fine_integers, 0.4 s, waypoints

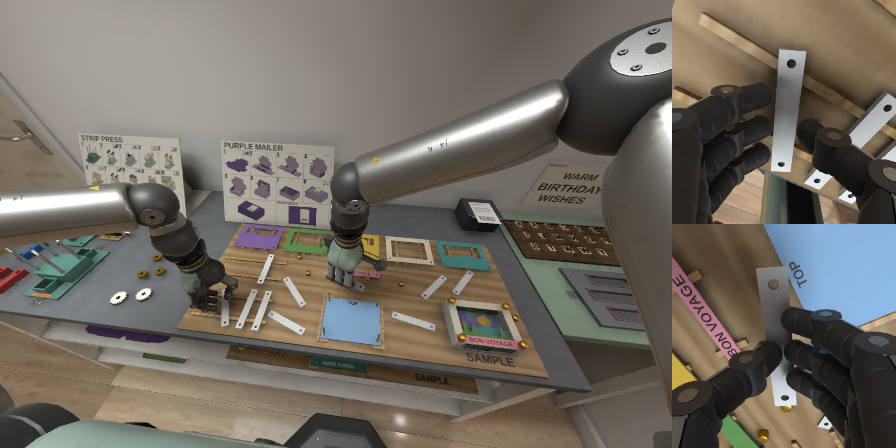R 470 24 99, 1 0 -100, -92 38 -1, 0, tips 0 -10 145, 23 8 147, 0 8 147, -23 8 147. L 398 351 55, 0 -1 -100, 45 -89 1, 15, tips 0 18 145, 23 -16 147, 0 -16 147, -23 -16 147. Base. Camera 136 12 603, 72 8 -68, 11 -99 0
46991,2399,9867,-17395,26041,-63,25,0,-1033,14497,2303,763,14674,0,762,14673,-2303,760,14676,39820,35089,5510,30461,7191,-95,1545,0,1757,14492,2303,-1558,14651,0,-1558,14651,-2303,-1558,14650,0,0,0

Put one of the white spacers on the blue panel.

44634,425,11456,-12053,28978,-41,0,0,-249,14132,2303,344,14507,0,345,14500,-2303,344,14503,39874,35093,5478,30463,7191,-109,1610,0,1840,14562,2303,-1612,14700,0,-1612,14700,-2303,-1612,14700,4,1,1
